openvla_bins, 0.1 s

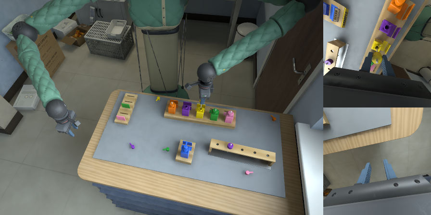R -466 124 1183, 5 57 82, -20 81 -55, 36. L 215 -42 1188, 5 57 82, 3 -82 56, 27. Base. Camera 1159, -5 -57 -82

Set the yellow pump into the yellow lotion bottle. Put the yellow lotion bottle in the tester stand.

128 128 128 128 128 128 83 128 132 133 128 128 128 49 128 128 128
